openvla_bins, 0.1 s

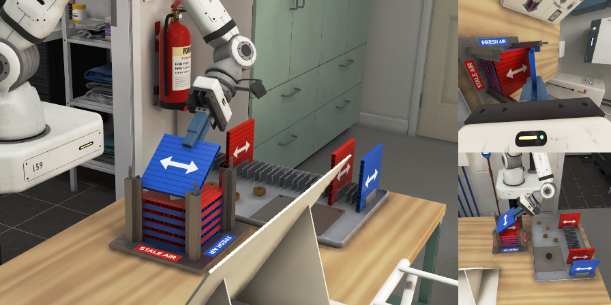R -72 -16 1337, -38 81 -45, -25 -56 -79, 8. Base. Camera 643, 3 -94 -35

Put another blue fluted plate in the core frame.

128 131 129 128 128 128 72 128 128 128
